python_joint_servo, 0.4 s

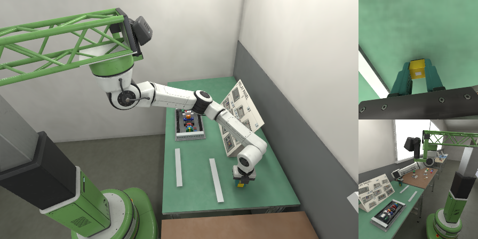R joints -6 63 99 73 -66 -75 47, 719 -312 30, 0 1 -100, 87 -50 0, 28. Torso joints 533. Base. Camera 336 -599 877, 24 69 -68, 91 -40 -9
arm.servo_j([-0.100, 1.093, 1.733, 1.281, -1.143, -1.304, 0.812])
arm.gripper.move(0.028)
torso.move(0.533)
base.move(0.000, 0.000, 0.000)

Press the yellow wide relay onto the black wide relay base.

arm.servo_j([-0.201, 1.144, 1.767, 1.422, -1.166, -1.336, 0.771])
arm.gripper.move(0.001)
